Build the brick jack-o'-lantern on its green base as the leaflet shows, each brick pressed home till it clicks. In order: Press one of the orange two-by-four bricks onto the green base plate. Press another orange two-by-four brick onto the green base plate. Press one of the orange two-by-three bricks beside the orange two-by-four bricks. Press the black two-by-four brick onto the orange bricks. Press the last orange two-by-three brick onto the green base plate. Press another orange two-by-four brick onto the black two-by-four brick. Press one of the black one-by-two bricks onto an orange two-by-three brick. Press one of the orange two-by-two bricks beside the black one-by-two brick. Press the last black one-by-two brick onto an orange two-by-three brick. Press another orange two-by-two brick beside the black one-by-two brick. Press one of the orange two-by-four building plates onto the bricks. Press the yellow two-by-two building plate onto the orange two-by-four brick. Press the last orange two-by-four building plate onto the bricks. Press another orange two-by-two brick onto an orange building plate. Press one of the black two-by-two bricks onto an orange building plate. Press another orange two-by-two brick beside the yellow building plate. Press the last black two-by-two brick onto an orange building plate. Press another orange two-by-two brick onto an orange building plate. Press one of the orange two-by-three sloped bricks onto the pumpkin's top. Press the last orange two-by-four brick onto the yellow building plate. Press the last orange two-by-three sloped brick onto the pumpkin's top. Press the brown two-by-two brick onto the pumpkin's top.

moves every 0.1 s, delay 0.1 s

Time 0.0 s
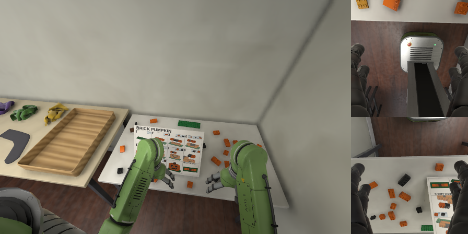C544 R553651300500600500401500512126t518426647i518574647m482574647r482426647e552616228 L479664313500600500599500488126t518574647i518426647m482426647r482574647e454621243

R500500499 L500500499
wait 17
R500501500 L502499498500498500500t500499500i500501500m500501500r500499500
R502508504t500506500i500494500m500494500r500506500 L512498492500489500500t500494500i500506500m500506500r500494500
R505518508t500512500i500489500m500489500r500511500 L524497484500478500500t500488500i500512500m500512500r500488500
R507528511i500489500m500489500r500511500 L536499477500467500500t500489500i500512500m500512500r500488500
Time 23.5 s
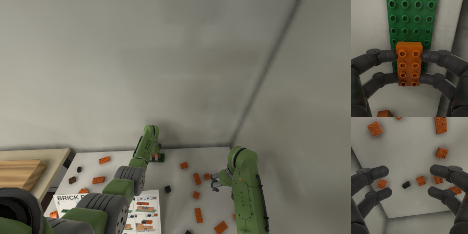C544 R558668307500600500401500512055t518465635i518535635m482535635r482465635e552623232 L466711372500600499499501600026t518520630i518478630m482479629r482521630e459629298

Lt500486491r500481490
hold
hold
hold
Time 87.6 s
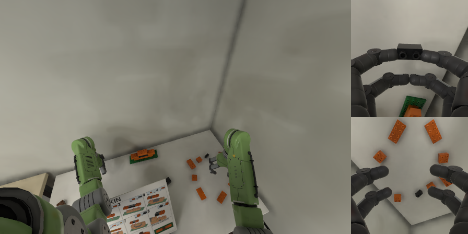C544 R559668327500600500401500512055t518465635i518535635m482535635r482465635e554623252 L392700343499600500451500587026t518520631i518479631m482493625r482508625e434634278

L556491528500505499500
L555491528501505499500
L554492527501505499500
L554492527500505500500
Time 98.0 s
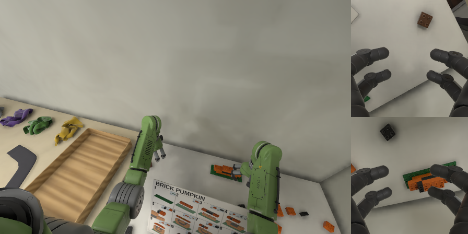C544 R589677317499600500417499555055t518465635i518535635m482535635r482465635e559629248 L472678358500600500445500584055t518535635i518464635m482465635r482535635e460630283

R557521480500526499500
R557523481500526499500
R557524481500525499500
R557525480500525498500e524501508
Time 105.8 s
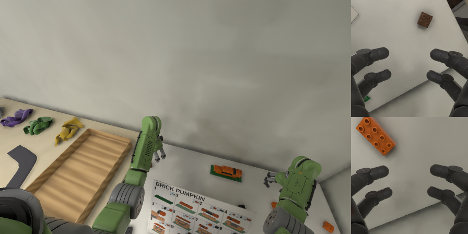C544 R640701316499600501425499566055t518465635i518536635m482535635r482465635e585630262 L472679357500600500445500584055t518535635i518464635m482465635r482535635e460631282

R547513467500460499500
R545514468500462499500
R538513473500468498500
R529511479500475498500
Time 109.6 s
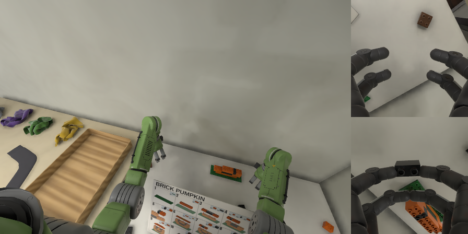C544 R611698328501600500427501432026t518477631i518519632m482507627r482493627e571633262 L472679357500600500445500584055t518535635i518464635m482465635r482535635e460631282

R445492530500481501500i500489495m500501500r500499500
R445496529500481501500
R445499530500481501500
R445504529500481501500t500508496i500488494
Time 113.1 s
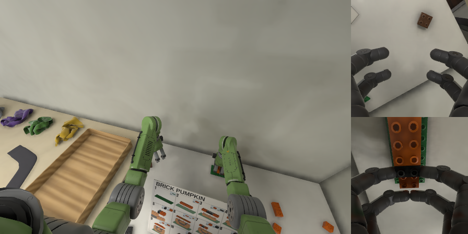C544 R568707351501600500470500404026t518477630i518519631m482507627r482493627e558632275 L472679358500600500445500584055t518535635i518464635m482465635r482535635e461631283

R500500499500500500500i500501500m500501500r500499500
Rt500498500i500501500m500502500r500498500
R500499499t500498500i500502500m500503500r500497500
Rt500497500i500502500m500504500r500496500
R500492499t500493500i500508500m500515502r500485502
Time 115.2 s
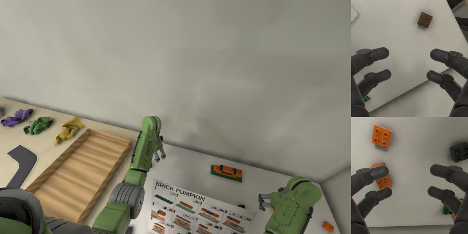C544 R620700292500600501407499537055t518465635i518536636m482535636r482465635e562640241 L472679358500600500445500584055t518535635i518464635m482465635r482535635e460631283

R526528469499524499500
R516520480500515499500
R507509490500507499500
hold
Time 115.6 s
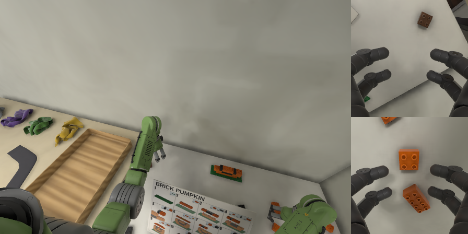C544 R630710281500600500422499563055t518465635i518536636m482535636r482465635e565643240 L472679358500600500445500584055t518535635i518464635m482465635r482535635e460631283

hold
hold
hold
R497504500t500502498i500497496m500498496r500502496
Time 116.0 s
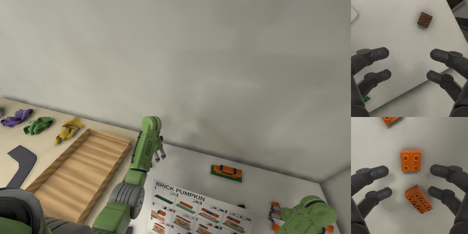C544 R630710281500600500423500563055t518465635i518536636m482535636r482465635e565643240 L472679358500600500445500584055t518535635i518464635m482465635r482535635e460631283

R495509501t500504498i500497500m500497500r500503500
R496514501t500508498i500489497m500489497r500511497
R498515500t500502497i500498497m500498497r500502497
R499513499t500502500i500493497m500493497r500507497
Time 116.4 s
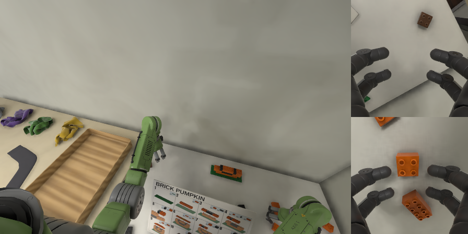C544 R629715281500600500423500563044t518470633i518530634m482529634r482471633e564644240 L472679358500600500445500584055t518535635i518464635m482465635r482535635e460631283

R500507499t500508498i500486492m500486492r500513492
Rt500498500i500503499m500503499r500497499
Rt500497499
Rt500494499
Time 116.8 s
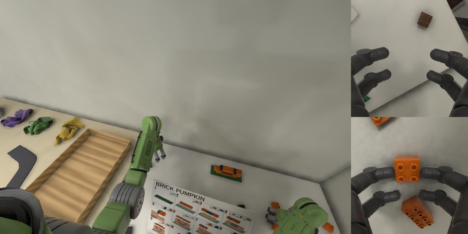C544 R629718281500600500423500563035t518472631i518523629m482523629r482476629e565644240 L472679358500600500445500584055t518535635i518464635m482465635r482535635e460631283

hold
Rt500501500i500497501m500497501r500503501
R499501499t500507500i500490500m500490500r500510500
R499501499500501500500t500510500i500488500m500488500r500512500
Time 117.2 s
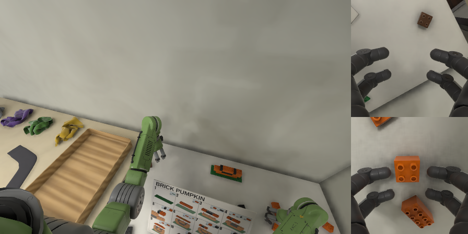C544 R629718281500600500423500563045t518469631i518530631m482530631r482470631e565644240 L472679358500600500445500584055t518535635i518464635m482465635r482535635e460631283

R500501499t500511500i500488500m500488500r500512500
Rt500509500i500495500m500495500r500505500
Rt500495500i500501500m500495500r500505500
Rt500498498i500494497m500497498r500503498
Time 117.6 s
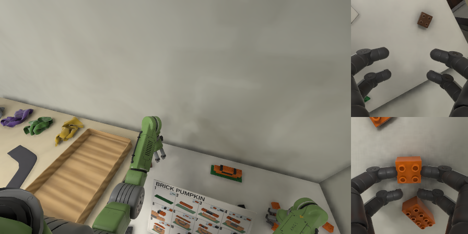C544 R629718281500600500423500564028t518478632i518522632m482518631r482482631e565644240 L472679358500600500445500584055t518535635i518464635m482465635r482535635e460631283

Rt500504496i500485493m500489494r500511494
R499498500t500512493i500479488m500483489r500517489
R499493499t500513493i500480489m500484490r500516490
R496485502500497500500t500517493i500477489m500486494r500514494
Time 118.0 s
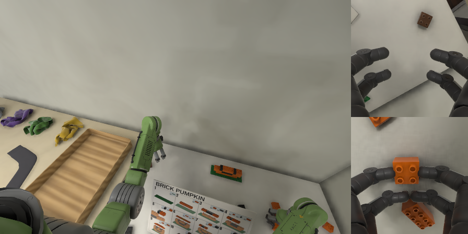C544 R629718281500600500423500564026t518476630i518518629m482507624r482493624e565644240 L472679358500600500445500584055t518535635i518464635m482465635r482535635e460631283

R481471519500484500500
R465459537500471500500i500477488
R458460544500465500500t500515493m500489494r500510494
R458468543500465501500t500513494i500480489m500492495r500508495
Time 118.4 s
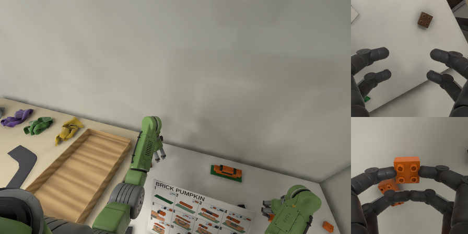C544 R619705292501600500408501540026t518477631i518518631m482506627r482494627e562643240 L472679358500600500445500584055t518535635i518464635m482465635r482535635e460631283

R459474543500466501500t500510495i500483491m500495497r500505497
R459478544500465501500t500509496i500485493m500497498r500503498
R458481545500464501500t500508497i500487494m500499499r500501499
R457484545500464501500t500507497i500488495r500501500
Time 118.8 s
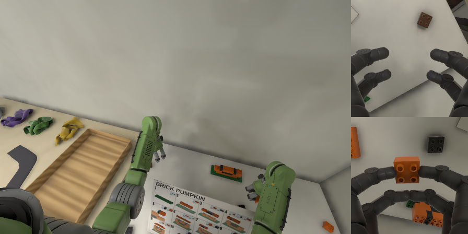C544 R602694310501600499401501490026t518477631i518518631m482506627r482494627e560640244 L472679358500600500445500584055t518535635i518464635m482465635r482535635e460631283

R456489545500464501500i500489495m500501500r500499500
R456492546501463501500t500507497i500490495
R456497546501463501500t500506497r500499500
R456501546501463501500
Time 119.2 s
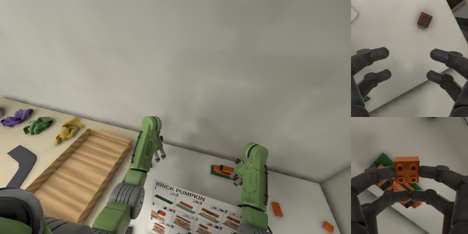C544 R584690329501600500419501441027t518476631i518518631m482507627r482493627e560636254 L472679358500600500445500584055t518535635i518464635m482465635r482535635e460631282

R457508546500463501500t500507497i500489495r500501500
R459513544501465501500m500499500
R466518535501472501500t500508496i500488494m500498499r500502499
R476520524501480501500
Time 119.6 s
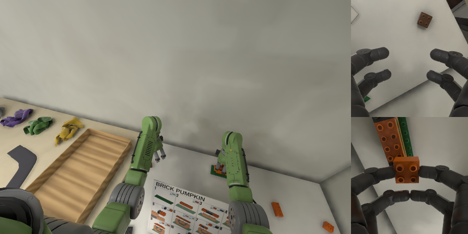C544 R566695348501600499459499409027t518476631i518518631m482507627r482493627e557632270 L472679357500600500445500584055t518535635i518464635m482465635r482535635e460631282

R488515512502489500500t500508497
R496508503
hold
hold
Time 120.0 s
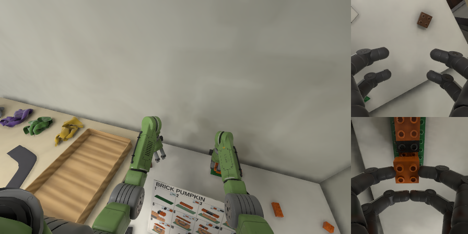C544 R562700352501600500472500404026t518476631i518518631m482507627r482493627e556631275 L472679357500600500445500584055t518535635i518464635m482465635r482535635e461631282

hold
hold
R501506499500500501500
R501511497i500489495m500499500
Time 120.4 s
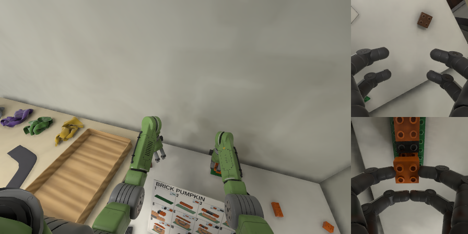C544 R562701352500600500472500404026t518476631i518518631m482507627r482493627e556631275 L472679357500600500445500584055t518535635i518464635m482465635r482535635e460631282

R502511497
R502508497
R501506498r500501500
R500506498
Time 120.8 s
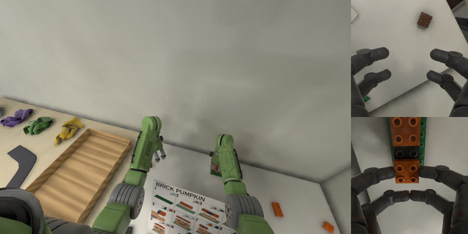C544 R562705352500600500472500404026t518476631i518518631m482507627r482493627e556632275 L472679357500600500445500584055t518535635i518464635m482465635r482535635e460631282

R500508499
R500511498
R500511497
Ri500486495m500498499r500502499
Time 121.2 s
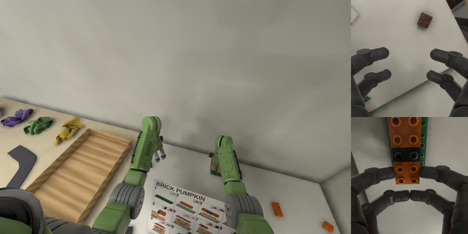C544 R563708352500600501472501404026t518477630i518519630m482507627r482493627e556633276 L473679358500600500445500584055t518535635i518464635m482465635r482535635e461631283

Rt500509498i500485495m500496498r500504498
Rt500510497i500484494m500495497r500505497
R500506497t500507498i500487496m500497498r500503498
R500504498t500502499i500495499m500499499r500501499
R500501499t500499500i500500501m500501500r500499500
Rt500499500i500501500m500502500r500498500
R500501499t500498500i500502500m500503500r500497500
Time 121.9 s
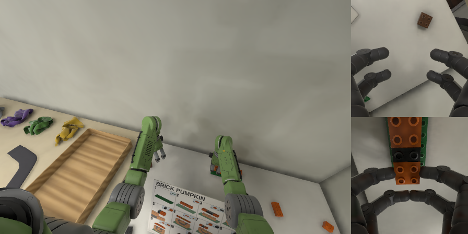C544 R563708352500600500472500404028t518476630i518519630m482507627r482493627e556633276 L472679358500600500445500584055t518535635i518464635m482465635r482535635e461631283

R500499499t500498500i500502500m500503500r500497500
R500496499t500494502i500505500m500508501r500492501
R500486499t500491502i500512500m500518502r500482502
R502476496t500490506i500515508m500523507r500477507
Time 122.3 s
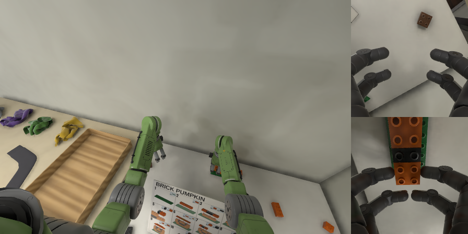C544 R562707352500600500472500404033t518473630i518522630m482511627r482489627e556633275 L472679357500600500445500584055t518535635i518464635m482465635r482535635e460631282

R512469480500498500500t500493506i500512507m500520507r500480507
R524468461500496500500t500498502i500505503
R531474450500495500500t500501500i500500499
R534482446499494500500
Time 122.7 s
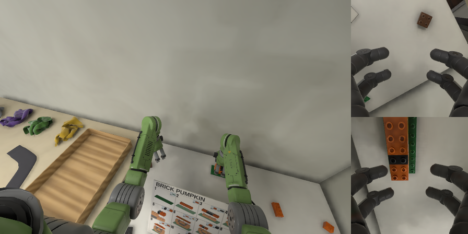C544 R568696344500600501475501403058t518463636i518536637m482533634r482467634e557634266 L472679357500600499445501584055t518535635i518464635m482465635r482535635e461631282

R535490444498493500500
R536494444498493500500
R536496444498494500500
R535498444499494499500
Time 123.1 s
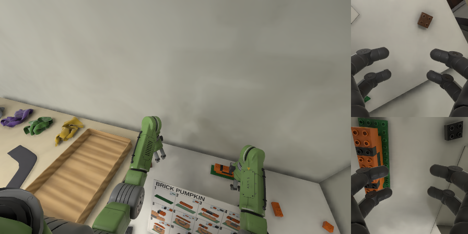C544 R582690322499600501484501401055t518465635i518535635m482535635r482465635e558636249 L472679358500600500445500584055t518535635i518464635m482465635r482535635e460631283

R535500443499494499500
R536502443498494499500
R536505443498494500500
R535507444499494500500
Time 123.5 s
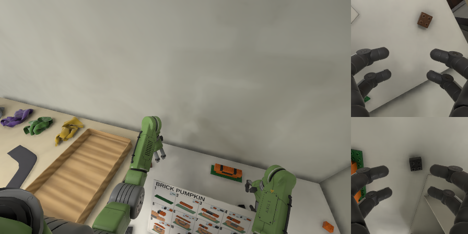C544 R598690299499600501492501400055t518465635i518535635m482535635r482465635e554635235 L472679358500600500445501584055t518535635i518464635m482465635r482535635e460631283

R535509444499494499500
R535511444499493499500
R534513444499493499500
R534515444499494499500
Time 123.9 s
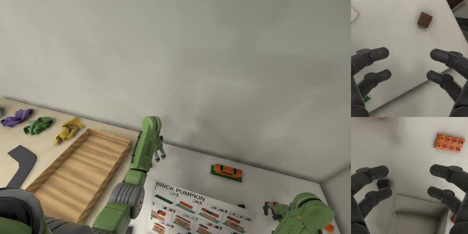C544 R613693276499600501502501400055t518465635i518535635m482535635r482465635e551635231 L472679358500600500445500584055t518535635i518464635m482465635r482535635e460631283

R535517445498494499500
R534519445498494499500
R534521446499494499500
R532522448499494499500
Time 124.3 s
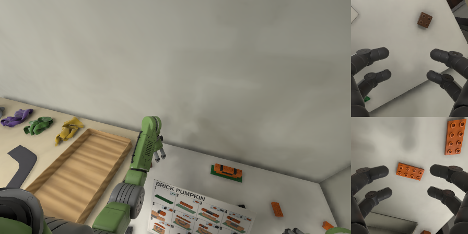C544 R628700253499600501510501401055t518465635i518535635m482535635r482465635e554635233 L472679358500600500445500584055t518535635i518464635m482465635r482535635e460631283

R527522456499495499500
R519520467499497499500
R510512481499498499500
hold
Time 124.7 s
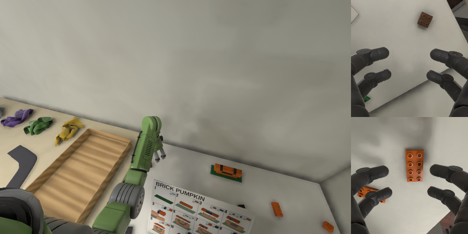C544 R639710235499600501517501401055t518465635i518535635m482535635r482465635e563637233 L472679358500600500445500584055t518535635i518464635m482465635r482535635e460631283

hold
R499499500
hold
hold
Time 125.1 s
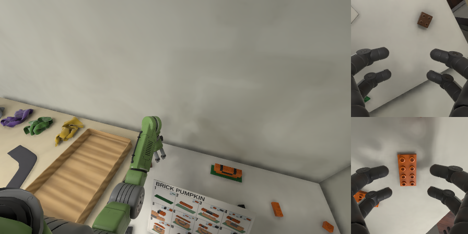C544 R640711234499600500518500402055t518465635i518535635m482535635r482465635e564637232 L472679358500600500445500584055t518535635i518464635m482465635r482535635e460631283

R498505501t500505496i500495496m500495496r500505496
R496511504500501499500
R497517503t500503497i500499500m500500501r500501500
R498520501t500503499i500495500m500496500r500504500
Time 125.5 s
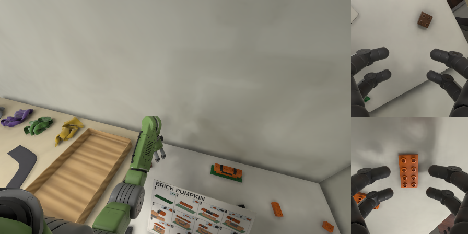C544 R640713235500600500518500402047t518469632i518532632m482531632r482468632e564638233 L472679358500600500445500584055t518535635i518464635m482465635r482535635e460631283

R499516499t500498501i500499499m500499499r500501499
R500509499t500500501i500498499m500498499r500502499
R500504499t500505499i500490495m500490496r500510495
Rt500500499i500499498m500499498r500501498
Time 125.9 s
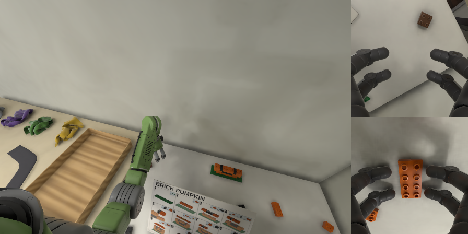C544 R639720235500600500517500401045t518469632i518530632m482530632r482470632e564639233 L472679358500600500445500584055t518535635i518464635m482465635r482535635e460631283

Rt500500499i500502500m500501499r500498500
Rt500498499
Rt500504500i500497501m500497501r500502501
Rt500510500i500490500m500491500r500510500
